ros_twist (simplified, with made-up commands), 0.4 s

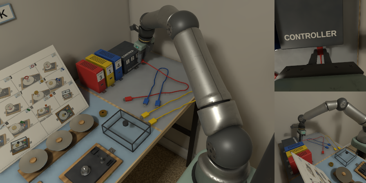R 640 -372 52, 22 1 -98, 0 -100 -1, 20. Base. Camera -43 452 725, 51 -58 -64, -78 -63 -5

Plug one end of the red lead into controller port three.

twist: {linear: {x: 0.030, y: 0.001, z: -0.001}, angular: {x: 0.00, y: 0.00, z: 0.00}}
gripper: {position: 0.000}
cmd_vel: {linear: {x: 0.000, y: 0.000}, angular: {z: 0.000}}
